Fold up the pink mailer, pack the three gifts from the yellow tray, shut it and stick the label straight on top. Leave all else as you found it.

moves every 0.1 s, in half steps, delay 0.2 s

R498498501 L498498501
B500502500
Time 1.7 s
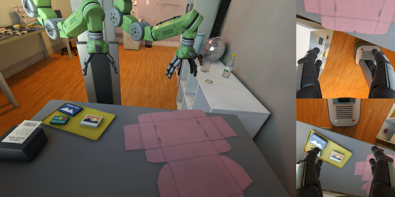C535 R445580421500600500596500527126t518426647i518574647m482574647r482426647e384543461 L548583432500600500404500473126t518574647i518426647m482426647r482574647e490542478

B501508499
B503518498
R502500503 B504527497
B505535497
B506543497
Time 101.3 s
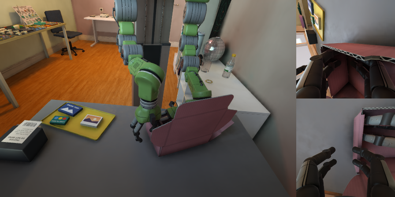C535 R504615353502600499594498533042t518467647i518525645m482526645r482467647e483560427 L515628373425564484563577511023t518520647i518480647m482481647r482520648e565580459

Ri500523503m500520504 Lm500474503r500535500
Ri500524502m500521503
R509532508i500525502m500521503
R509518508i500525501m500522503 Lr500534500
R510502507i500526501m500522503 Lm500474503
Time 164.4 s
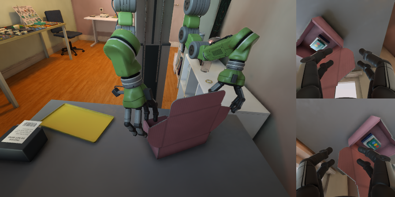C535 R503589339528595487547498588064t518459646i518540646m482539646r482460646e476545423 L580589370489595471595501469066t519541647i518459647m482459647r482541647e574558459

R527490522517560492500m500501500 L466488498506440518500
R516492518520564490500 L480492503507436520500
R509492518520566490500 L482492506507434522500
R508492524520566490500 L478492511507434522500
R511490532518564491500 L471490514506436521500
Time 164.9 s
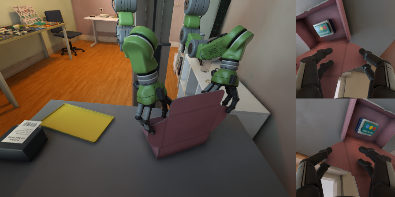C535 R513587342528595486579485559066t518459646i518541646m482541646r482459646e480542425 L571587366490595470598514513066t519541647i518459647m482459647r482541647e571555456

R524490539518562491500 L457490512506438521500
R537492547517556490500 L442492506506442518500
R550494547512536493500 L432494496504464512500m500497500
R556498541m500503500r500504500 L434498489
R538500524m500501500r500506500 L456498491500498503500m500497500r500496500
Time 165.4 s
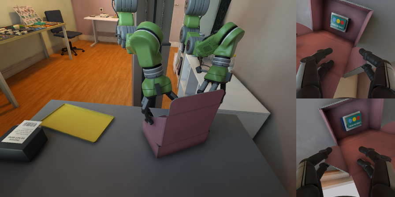C535 R518585350528595486596473507066t518459646i518541646m482540646r482455646e481541433 L562585368490595470573528562066t519541647i518459647m482461647r482544647e567553459

R516500511500500500500r500507500 Lm500499500r500494499
Rr500508500 Lr500493499
Lr500493499
Rr500507500 Li500499500r500493500
Rr500507500 Lm500501500r500493500
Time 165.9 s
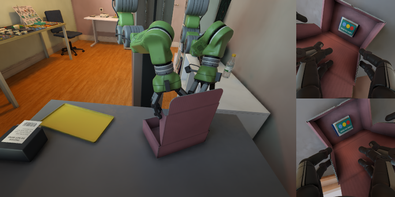C535 R525585355528595486596472499066t518459646i518541647m482542646r482456646e484541436 L553585367489595470568529567066t519541647i518459647m482458647r482544646e564552458

Ri500501500r500507500
Lr500493500
hold
Rr500506500
hold
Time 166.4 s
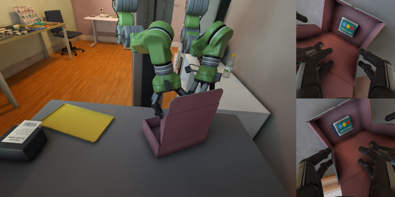C535 R525585355528595486596472499066t518459646i518541647m482542646r482459647e484541436 L553585367489595470568529567066t519541647i518459647m482459647r482542646e564552458

hold
Li500498500
R498498501500498500500t500502500i500499500m500498500r500504499 L501498504499502498500t500498500i500501500m500502500r500496500
R474500499494478502500t500507500i500493500m500493500r500501499 L520500520498518494500t500493500i500507500m500507500r500499500
R442502499486452505500t500512500i500488500m500488500r500500499 L545504544495540486500t500488500i500512500m500512500
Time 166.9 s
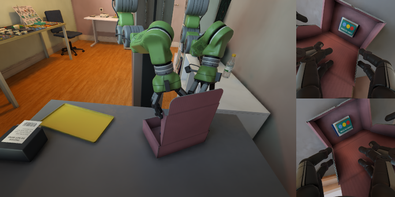C535 R525585355528595486596472499066t518459646i518541647m482542646r482460647e484541436 L553585367489595470568529567066t519541647i518459647m482459647r482541647e564552458

R432506499479432508500t500512500i500488500m500488500r500499500 L553506551494564479500t500488500i500512500m500512500r500501500
R439508498474418512500t500511500i500488500m500488500 L546508545492580473500t500489500i500512500m500512500
R451510494474412512500t500504500i500493499m500494499r500510500 L541508534491588472500t500494499i500508498m500508498r500488499
R456510491474410512500t500512497i500482495m500482495r500526496 L539512528492590473500t500487496i500520494m500520494r500472495
R459506486476410511500t500501500i500499500m500499500r500501500e488520474 L538508521492592476500t500499500i500501500m500501500r500499500e508508504
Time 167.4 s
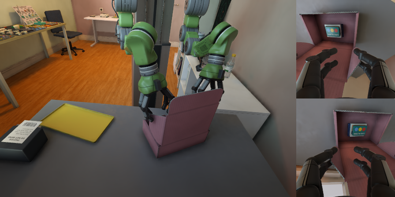C535 R512587355529595486584482551037t518474646i518527647m482528646r482459646e479544437 L563586376490595469595519526037t519526647i518473647m482473647r482541647e567556465

R461502482479408508500i500501501m500500501r500498500 L541502514492592479500i500498502m500498502r500503501
R464496479480408507500t500496502r500502502 L542498513491592482500i500493503r500499502
R465494476481406504500m500502501 L544496509490594483500
R468498474481410502500r500508500 L543498508488592484500r500492500
R471496472482414499500 L541498504488588487500
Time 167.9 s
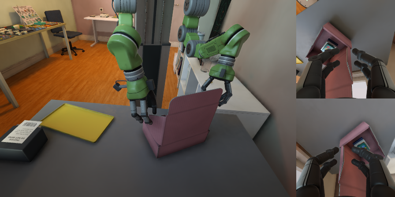C535 R502588350531595492521501598031t518476647i518523646m482523646r482470647e476548431 L573587380484595472585499448031t519524647i518477647m482477647r482530647e571559467

R485496464484426499500 L539496488489576488500
R501494454488440501500 L536496468491560492500
R526496448491456502500 L524494445495544494500
R547496450494468502500 L510496433499534496500
R559496479497482502500 L480496443500520497500
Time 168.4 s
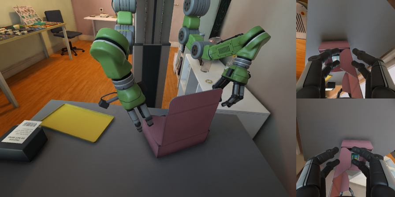C535 R499587341533594502457513589031t518476647i518524646m482524646r482476646e473543417 L583587376476594477534486407031t519524647i518477647m482477647r482524647e578558460

R562498516 L448496467
R551502545496500498500 L432500493496500498500
R536504555492500496500 L434502509490498497500
R516512558485500494500 L448512527484498495500
R496522555480500490500 L461522542477500492500
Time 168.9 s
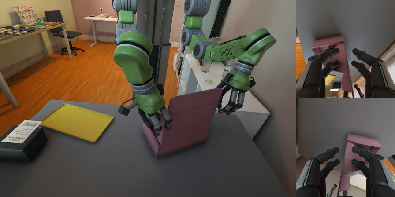C535 R512588340532595503447515583031t518476647i518524646m482524646r482476646e480541412 L574587366475595480522485404031t519524647i518477647m482476647r482524647e577555449

R485532554475500486500 L471532549473500488500
R481538552472500486500 L476538548470500487500
R480544547473500488500 L479544546472500489500
R481550542474500489500m500500501r500502500 L482548543474500489500
R484552535480502490500r500503500 L488552537481498492500r500497500
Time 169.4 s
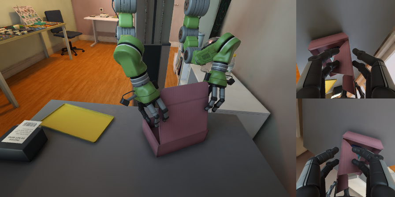C535 R511594353540590484449537578031t518476647i518524646m482524646r482474647e476559433 L566594375483590459520463409031t519524647i518477647m482476647r482526647e570569468

R484556529488502494500 L491556532488498494500m500500499
R486558521503500500500m500499500r500504500 L495556524501500502500r500496499
R488558514516500508500 L498556517515500506500
R493540508517500510500m500497499r500505499 L500540510518500507500m500502499
R497518502r500506499 Lm500503499r500496499
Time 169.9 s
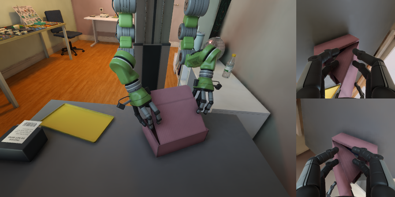C535 R507607360544586475451546574031t518476647i518524646m482526648r482473647e473572450 L563606383486586451519453414031t519524647i518477647m482474647r482526647e567579486

Rm500495499 L500504503m500505500r500496500
Rm500495498r500506499 Lm500506499
R500502503501500502500t500498500i500502500m500496498r500505499 Lt500502500i500497500m500504499r500498500
R502500496500486510500t500496500i500504500m500499498r500503499 L502498496507514492500t500504500i500495500m500501499r500500499
R503498490497468522500i500504500 L507496490514534482500i500496500r500501500
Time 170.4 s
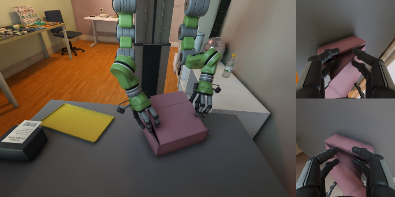C535 R506610361542589480450541576032t518476647i518524646m482526647r482473647e473571448 L563610384485588456519459411032t519524647i518476647m482473647r482525647e568579485

R505496486498458531500m500500499r500503499e522494449 L509494486520544477500e503486460
R506500488501458534500 L508496487526542478500
R504504495508470534500r500502500 L503500490530530483500r500501500
R501508502512488533500m500500501r500500501 L499504496532514486500
R500514507515498534500m500501501 L496512505533502488500m500499500r500501500
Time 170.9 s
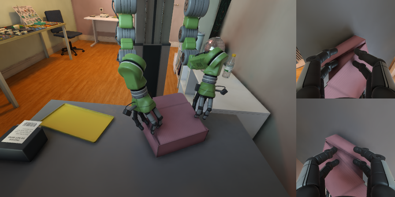C535 R507610358527596489423528558039t518472647i518528646m482527646r482475646e476570439 L565610382488596474487472405040t519528647i518472647m482473646r482527647e568575474

R502516509514502532500r500499501 L493510508533496490500
R500512507511502522500m500501500 L483484510521468494500
R499506506506500511500 L471454514504436499500
Rr500499501 L455446523494414502500
L447460529492408503500
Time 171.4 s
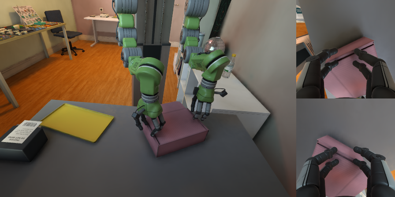C535 R506613359504600501419503558040t518472647i518528646m482528647r482473646e483565432 L563609384497600496497496400040t519528647i518472647m482473646r482528646e567566461

L441480534494408505500
L439494535492408506500
Re500498497 L438502537492408509500e486506545
L436504538491408512500
Rr500500499 L436502538490410513500
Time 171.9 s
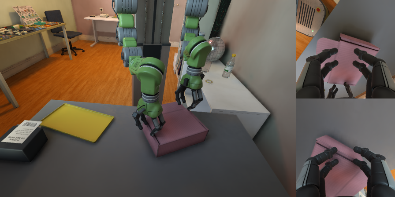C535 R506613360504600501419502558040t518472647i518528646m482528647r482472647e483564432 L549603392500599487569491429040t519528647i518472647m482473646r482528646e563562471

L436502538488410514500
L437502539489410516500
L437502539490410517500
L446514535490422517500
R500498500r500500501 L457526529492440513500
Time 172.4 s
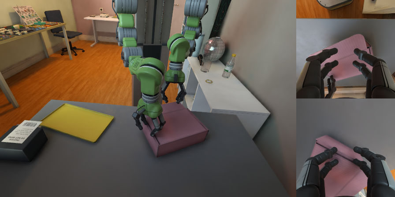C535 R506613360503600501418502558040t518472647i518528646m482528647r482472646e483564432 L533603401502598478600498501040t519528647i518472647m482473646r482528646e561562482

R500480500 L474524519494464509500
R504458499500502500500
R528456491500512493500
R561472482501524484500 L501500502
R584488475502534479500
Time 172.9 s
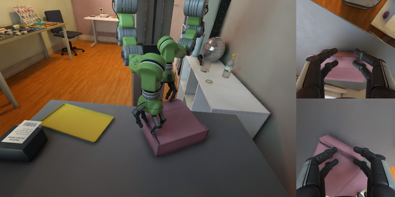C535 R507608359504600501419502559040t518472647i518528646m482528647r482472647e483562431 L525607406503597474593507537040t519528647i518472647m482473646r482528646e561563487

R591496475504538475500
R592500473504538472500
R591502472505538474500 Lr500501500
R592502473505536474500
R592500473508536474500
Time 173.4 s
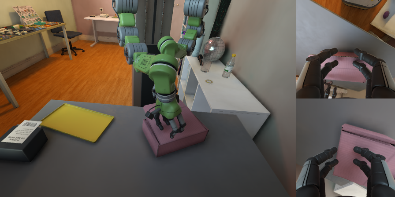C535 R528606352524597500442514580040t518472647i518528646m482528647r482472647e488557425 L525607406502597474593507536040t519528647i518472647m482473646r482528646e561563487

R564500482506526481500
R528498491
hold
Lr500501501
R497500502499500498500e498490501 Le499488498
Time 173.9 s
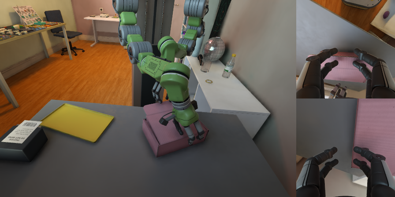C535 R544607347537593499462516591040t518472647i518528646m482528647r482472647e493554420 L525607406502597474593507536040t519528647i518472647m482473646r482528646e561563487

R498516501e496494501
R499536498499500498500e497508500 L501502502e500494500
R497538500499500498500e499512498 L500522503e500510500
R499514498e497508500 L498542504e500506500
Ri500504502 L498556501r500500499
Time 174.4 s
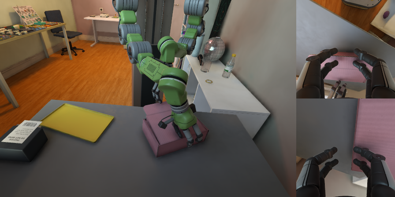C535 R544611346538592498463518591037t518472647i518526645m482528647r482472647e492554420 L525608406502597474593507536040t519528647i518472647m482473646r482528647e561561488

L502560496
Ri500506503 L503558490504500502500
Ri500507503 L504560489508500504500
Ri500508503 L503556490516500508500r500501502
Ri500509502 L502548493524500512500
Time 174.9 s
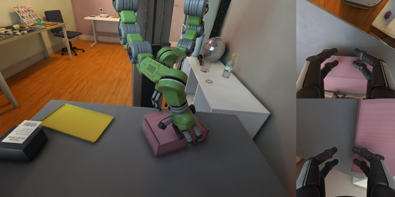C535 R544611346538592497463518591036t518472647i518524645m482528647r482472647e492555420 L525621405503597476593507537040t519528647i518472647m482473646r482527645e561564487

Ri500509502 L504528492520500510500
Ri500510502 L506516491r500504503
Ri500511503 L504482489494502499500m500499501
L504460492482502493500r500502501
Ri500513503 L504444489480500493500
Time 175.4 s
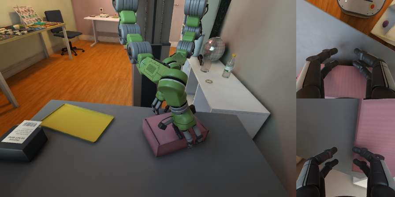C535 R544611346538592497463518591036t518472647i518524646m482528647r482472647e492554420 L526629403497599488592507538040t519528647i518472647m482473646r482528647e559565481

Ri500514503 L505442486486500495500
Ri500516503 L507442480m500497501
Ri500517503 L509446476r500500499
Ri500518503 L513454470m500497500
Ri500519503 L515464464m500497500
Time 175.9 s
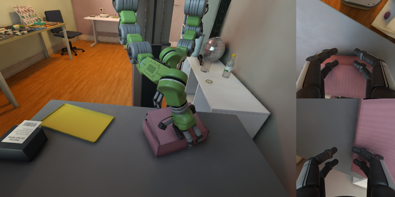C535 R544611346538592497463519591035t518472647i518523646m482528647r482472647e492555420 L527617400501598478593507536040t519528647i518472647m482473647r482529648e560563484

Ri500520503 L516486461
Ri500521502 L516506461501498502500m500497500
Ri500521502 L511524474507498502500
Ri500522502 L504532489511500504500
Ri500522502 L500524500508500504500
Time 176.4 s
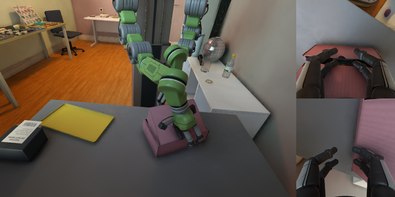C535 R544611345538592497463519591036t518472647i518524646m482528647r482472647e492554420 L531613391500598479593507537040t519528647i518472647m482472646r482528647e559561477

Ri500523502 L500510503
Ri500523502 Lm500499501r500499500
Ri500523502
Ri500523502 L500500500m500500501
R497500510i500523502 Lr500499499
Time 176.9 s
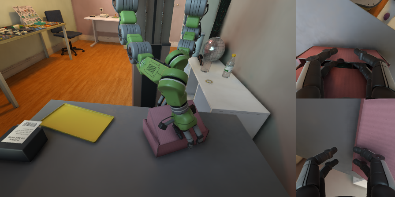C535 R544610345538592497462519591038t518472647i518526646m482528647r482472647e492554420 L531617391499599484593507537040t519528647i518472647m482470647r482529647e558561474

R497478510502502499500i500524502
R493462520i500521501 Lm500501500
R484460542500502500500i500514500e494500512 Le499510496
R477466560i500504500e479518548 Lm500501499
R473472568i500498500e478526554 Lr500500501
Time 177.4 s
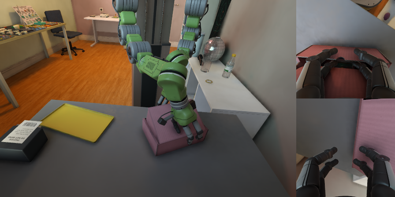C535 R543606348539592497463518591056t518472647i518544648m482528647r482472647e492554421 L531618391499599484593507537040t519528647i518472647m482471647r482528646e558561474

R475488561i500495500 Lm500502499
R482510546i500495500 L500498500500500500500
R488526531503500500500i500497500 L500486503
R493526520i500501500 L498462507
R496526515i500503501 L508446524
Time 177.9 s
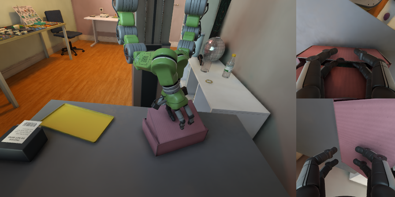C535 R538602361538592496464519591042t518472647i518531647m482528647r482472647e487560434 L531618391499599484593507537040t519528647i518472647m482472646r482528647e558562474

R495536514 L525446551
R495542514i500507502e496512508 L554456562e527502560
R495542514i500508502 L581466552e527512552
R495506516i500508502 L598474531503500500500m500499500
R493450520 L604478515506500498500
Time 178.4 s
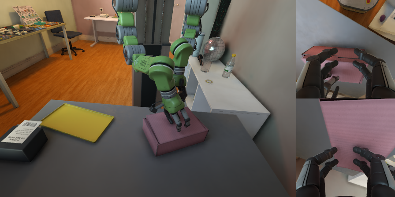C535 R537609364538592497464518591038t518472647i518526646m482528647r482472647e486563437 L538607401498599483593508537040t519528647i518472647m482473646r482528647e561560482

R476412518502510499500i500504501 L600476490510500497500
R446416515506528501500i500497499 L595480467513500498500
R416448511511546502500i500495499 L588482444516502498500
R396480505514558502500 L584484435520502497500
R385500503514566502500 L565486447516500498500
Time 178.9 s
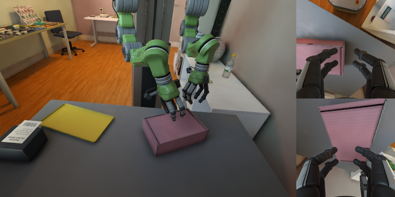C535 R529596368538592494476516596043t518472647i518531647m482528647r482472647e483561441 L563601399498600491593505537040t519528647i518472647m482472646r482528647e566558481

R382506503514568502500 L532492473
R381506504513570500500 L508498497
R380504507512570499500
R380506507510570497500 L500496503499500498500
R382508503509568496500
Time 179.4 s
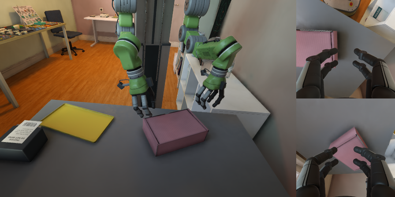C535 R500597369531594485533505594040t518472647i518528647m482528647r482472647e474561451 L574600390499600500593501537040t519528647i518472647m482472646r482528647e569553466

R384510502508568494500 L500500500
R384508502508568494500
R385506503508570491500
R384506505507574490500
R384506505506578488500
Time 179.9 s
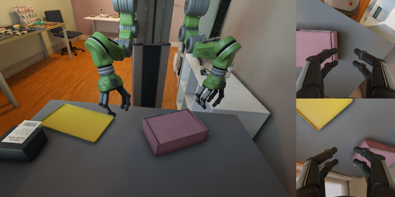C535 R470598369525594475581495559040t518472647i518528647m482528647r482472647e468561458 L574599390500600500593500537040t519528647i518472647m482472646r482528647e569553465

R385506503506580485500
R385506503508584484500
R385506503507586482500
R385506503504586482500
R384508505503586480500
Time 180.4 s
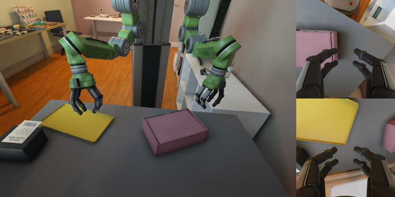C535 R440600370517593467598480492040t518472647i518528647m482528647r482472647e463560459 L574599390500600500593500537040t519528647i518472647m482472646r482528647e569553466

R385506503500584477500
R385506503499584476500
R385506503498584477500
R387506502496584475500
R387504502495584474500
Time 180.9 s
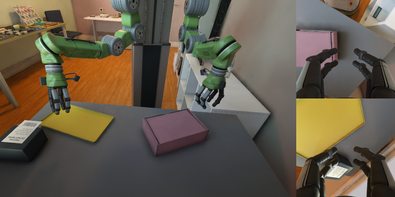C535 R410603371508591459560463429040t518472647i518528647m482528647r482472647e454558456 L574599390500600500593500537040t519528647i518472647m482472646r482528647e569553466

R387504502491584472500
R410504503493566478500
R454500505497534490500
R488496501499510498500
hold
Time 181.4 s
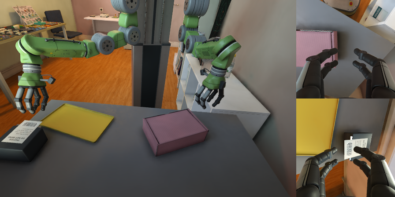C535 R384604372499588453495453412040t518472647i518528647m482528647r482472647e443555452 L573599390500600500593500537040t519528647i518472647m482472646r482528647e569553466

R506498501
hold
hold
hold
hold
